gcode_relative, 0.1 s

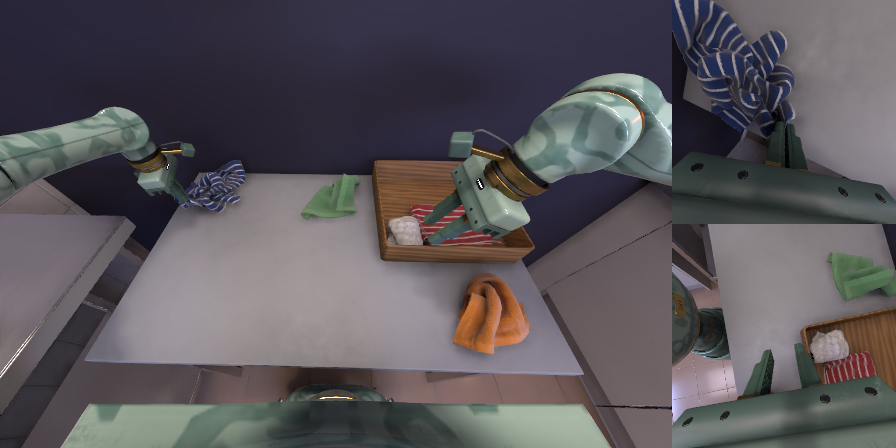R 385 -170 1028, 7 41 -91, 100 -2 6, 30. L 599 431 890, 10 1 -99, -97 -20 -10, 2. Base. Head 0 52. Camera 153 0 1337, 62 0 -79, 0 -100 0

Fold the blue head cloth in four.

T2 G91 G1 X-4.0 Y-4.4 Z12.3 A-0.9 B-0.3 C0.6 S1.6
